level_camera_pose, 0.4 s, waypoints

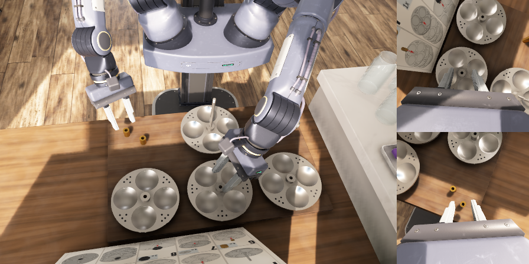R -166 679 494, 23 91 -35, -82 0 -57, 38. L 95 664 325, -37 91 -17, -42 0 91, 44. Base. Camera 754, 5 82 57, 100 -6 0
R458670374523591465418500443038 L524666331463591483458500591044 B500500500

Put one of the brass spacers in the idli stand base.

R458680373523591465418499443038
